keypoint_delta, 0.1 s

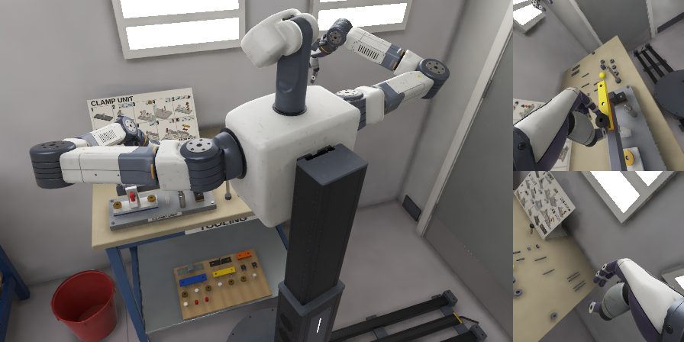R 201 629 1331, 0 100 1, -68 0 73, 36, tips 15 21 124, 24 72 125, 6 72 125, -10 40 66, -22 39 59. L -308 848 1032, 1 100 0, -84 1 -54, 12, tips 15 -28 124, 15 -66 126, 7 -44 72, -10 -41 65, -21 -40 59. Base. Camera 1015, 1 63 77, 100 -2 0

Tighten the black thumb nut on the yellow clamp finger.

R500500500503500497497500503t500499500m500500500l500500500 L500500500510500507490500494t496486497i505514496m500500500r500500499l500500500 B500500500
